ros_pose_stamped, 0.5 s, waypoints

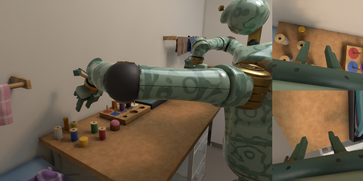R 387 -205 1002, 14 1 -99, 99 -1 14, 55. L 672 323 966, 58 -2 -82, -3 -100 0, 40. Base. Camera 48 774 1238, 58 -77 -26, -80 -60 -1
right_pose: {position: {x: 0.3871, y: -0.2050, z: 1.0025}, orientation: {x: 0.708, y: 0.703, z: 0.052, w: 0.047}}
right_gripper: {position: 0.0551}
left_pose: {position: {x: 0.6724, y: 0.3233, z: 0.9655}, orientation: {x: 0.953, y: -0.013, z: 0.304, w: 0.005}}
left_gripper: {position: 0.0397}
base: {forward: 0.0000, left: 0.0000, turn_left: 0.000}

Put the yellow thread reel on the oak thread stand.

right_pose: {position: {x: 0.3876, y: -0.2050, z: 1.0028}, orientation: {x: 0.708, y: 0.703, z: 0.053, w: 0.049}}
left_pose: {position: {x: 0.6819, y: 0.3677, z: 0.9335}, orientation: {x: 0.953, y: -0.010, z: 0.304, w: 0.002}}
base: {forward: 0.0000, left: 0.0005, turn_left: 0.000}
